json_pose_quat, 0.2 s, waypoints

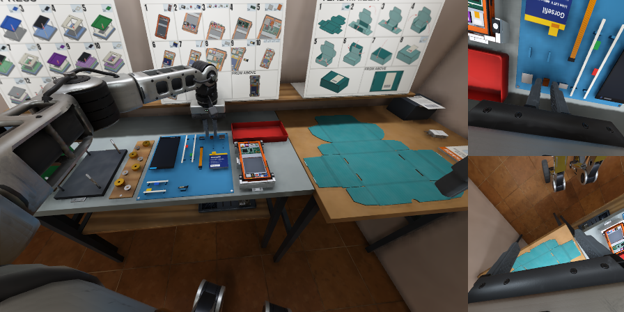R 295 -260 246, 0 0 -100, 0 100 0, 110. L 580 234 34, 0 0 -100, -34 94 0, 19. Base. Head 15 45. Camera 119 21 408, 68 18 -71, 26 -97 0
{"right": {"position": [0.295, -0.260, 0.246], "rotation": [0.000, 0.000, -1.000, 0.000], "gripper": 0.110}, "left": {"position": [0.580, 0.234, 0.034], "rotation": [0.001, -0.171, 0.985, 0.001], "gripper": 0.019}, "base": [0.000, 0.000, 0.000], "head": [0.261, 0.786]}

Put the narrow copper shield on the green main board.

{"left": {"position": [0.580, 0.234, 0.028], "rotation": [0.001, -0.173, 0.985, 0.001]}}
